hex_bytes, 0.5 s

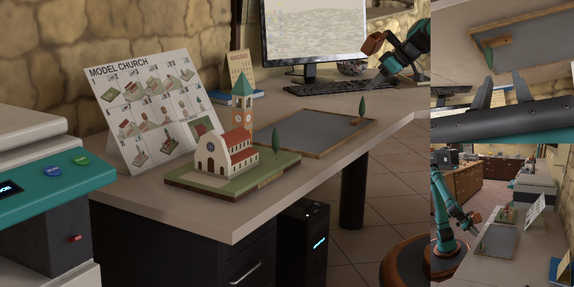R 496 396 1808, -54 75 38, -58 -1 -82, 35. Camera 535, 0 31 95, 100 1 0

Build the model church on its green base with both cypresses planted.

8607488468147E9807ADF
